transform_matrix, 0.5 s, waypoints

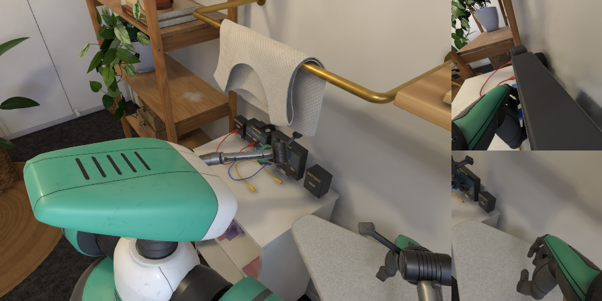R 432 -343 203, 0 15 -99, 100 0 0, 15, tips 17 25 106, 17 68 108, 7 43 74, -10 40 66, -21 39 59. L 718 151 33, 41 -7 -91, -19 -98 -1, 5, tips 15 -34 106, 17 -64 109, 7 -45 63, -11 -43 56, -22 -42 51. Base. Camera -75 -316 868, 56 51 -65, 66 -75 -2
right matrix: 0.004 1.000 0.000 0.432 0.989 -0.004 0.147 -0.343 0.147 0.000 -0.989 0.203; gripper: 0.015; thumb: 0.017 0.025 0.106; index: 0.017 0.068 0.108; middle: 0.007 0.043 0.074; ring: -0.010 0.040 0.066; little: -0.021 0.039 0.059
left matrix: 0.894 -0.187 0.406 0.718 -0.175 -0.982 -0.066 0.151 0.411 -0.012 -0.911 0.033; gripper: 0.005; thumb: 0.015 -0.034 0.106; index: 0.017 -0.064 0.109; middle: 0.007 -0.045 0.063; ring: -0.011 -0.043 0.056; little: -0.022 -0.042 0.051
base: 0.000 0.000 0.000

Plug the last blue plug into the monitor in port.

right middle: 0.007 0.044 0.074; ring: -0.010 0.040 0.065; little: -0.021 0.039 0.060
left matrix: 0.890 -0.221 0.400 0.674 -0.197 -0.975 -0.100 0.165 0.412 0.010 -0.911 0.032; gripper: 0.000; thumb: 0.022 -0.053 0.095; index: 0.023 -0.040 0.095; ring: -0.011 -0.043 0.055
base: 0.000 0.000 -0.001
